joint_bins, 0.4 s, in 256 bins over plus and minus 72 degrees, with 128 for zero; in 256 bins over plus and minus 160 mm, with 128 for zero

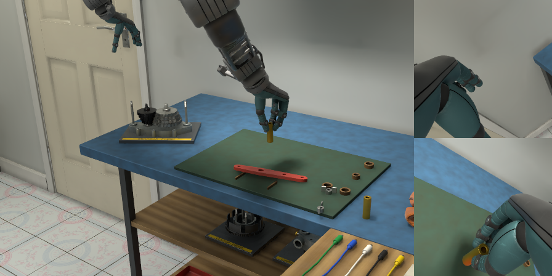R joints -42 61 -16 121 -10 -37 68, 277 -332 933, -1 -1 -100, 100 2 -1, 7, tips 15 33 124, 24 56 125, 5 54 125, -10 43 56. L joints -10 104 -56 120 -26 -29 130, 299 491 1012, 1 0 -100, -99 -17 -1, 96, tips 15 12 123, 21 -106 124, 4 -106 125, -13 -107 122. Torso joints 603. Base. Camera -648 -1366 1473, 53 76 -38, 81 -59 -5

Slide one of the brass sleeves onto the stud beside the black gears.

140 117 104 139 121 117 106 0 128 128 128 128 128 128 128 128 128 128 128 128 128 128 128 128 128 128 128 255 128 128 128 128 128 128 128 128 128 128 128 128 129 128 128 128
